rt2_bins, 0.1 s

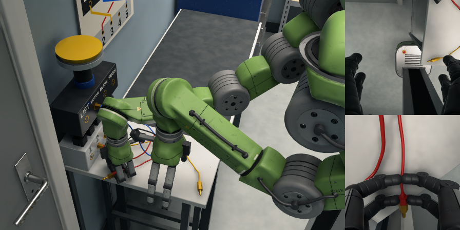R 543 41 -4, 0 0 -100, -75 67 0, 0, tips 18 -7 129, 18 6 129, -18 13 127, -18 -12 127. L 357 152 187, 0 0 -100, 0 -100 0, 126, tips 18 74 147, 18 -74 147, -18 -74 147, -18 74 147. Base. Camera 185 722 932, 21 -71 -67, -95 -30 3

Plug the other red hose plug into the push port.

0 128 128 128 128 128 128 255 128 128 128 128 128 128 128 128 128 128 128 128 128 128 128 128 128 128 0 128 128 128 128 128 128 128 128 128 128 128 128 128 128 128
